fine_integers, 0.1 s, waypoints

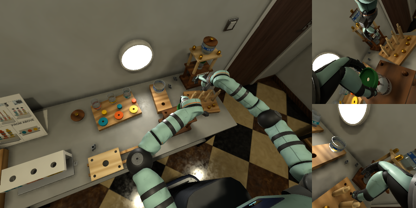R 683 -211 233, -1 -1 -100, 100 0 -1, 48, tips 13 9 104, 20 70 105, 5 70 105. L 558 -24 275, 0 0 -100, -94 34 0, 54, tips 13 -6 105, 20 -72 105, 5 -73 105. Base. Camera 279 295 965, 44 -24 -87, -36 -93 7
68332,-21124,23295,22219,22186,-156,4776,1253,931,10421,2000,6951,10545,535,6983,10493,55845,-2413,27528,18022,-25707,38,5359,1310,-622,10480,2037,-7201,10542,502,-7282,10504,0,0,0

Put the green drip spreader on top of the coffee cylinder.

68326,-21147,23294,22161,22259,-29,4803,1263,873,10378,2007,6990,10593,618,6960,10541,55693,-2619,26871,18023,-25708,32,3898,1387,-1823,10447,1924,-6565,10531,503,-6820,10516,-6,9,0
